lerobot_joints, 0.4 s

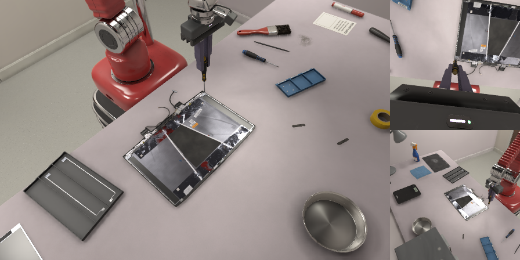R joints -13 -10 129 0 64 -165, 341 74 137, -4 -1 -100, -5 -100 1, 17. Camera 797 -412 720, -43 39 -82, 74 67 -6
{"j1.pos": -12.7, "j2.pos": -10.1, "j3.pos": 128.8, "j4.pos": 0.3, "j5.pos": 63.8, "j6.pos": -164.7, "grip.pos": 13}

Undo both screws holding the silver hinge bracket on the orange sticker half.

{"j1.pos": -12.6, "j2.pos": -9.9, "j3.pos": 129.1, "j4.pos": 0.3, "j5.pos": 63.3, "j6.pos": -164.8, "grip.pos": 6}
